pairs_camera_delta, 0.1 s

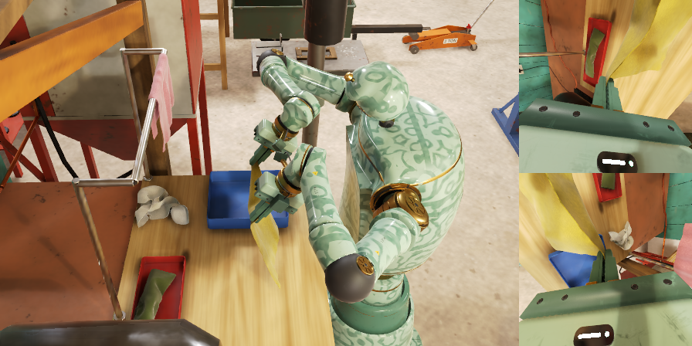R -12 -32 1406, -57 62 54, -82 -42 -38, 2. L -8 106 1254, -57 62 55, 82 42 38, 2. Base. Camera 1235, 0 -75 -66

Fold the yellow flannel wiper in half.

R: position x=-1 y=+0 z=+0 grip=-2 | L: position x=+0 y=+0 z=+0 grip=-2 | base forward=+0 left=+0 turn_left=+0.0
